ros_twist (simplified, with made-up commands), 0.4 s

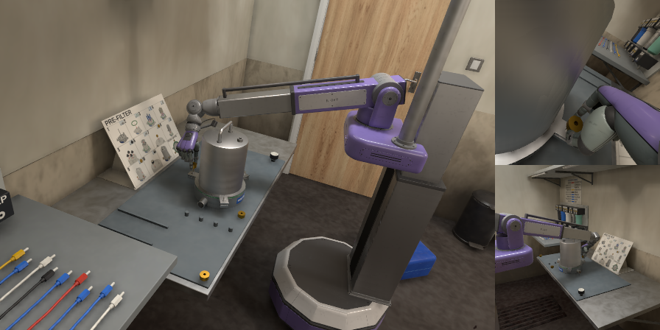R 727 222 812, -21 0 -98, 12 99 -2, 6, tips 15 27 122, 15 65 123, 7 32 70, -8 29 65, -17 31 56. Base. Camera 324 1434 1555, 13 -86 -49, -97 -22 14

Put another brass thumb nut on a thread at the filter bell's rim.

twist: {linear: {x: -0.003, y: -0.001, z: -0.021}, angular: {x: 0.00, y: 0.00, z: 0.00}}
gripper: {position: 0.000}
thumb: {thumb_x: 0.000, thumb_y: 0.000, thumb_z: 0.000}
index: {index_x: 0.000, index_y: 0.000, index_z: 0.000}
middle: {middle_x: 0.000, middle_y: 0.000, middle_z: 0.000}
ring: {ring_x: 0.000, ring_y: 0.000, ring_z: 0.000}
little: {little_x: 0.000, little_y: 0.000, little_z: 0.000}
cmd_vel: {linear: {x: 0.000, y: 0.000}, angular: {z: 0.000}}
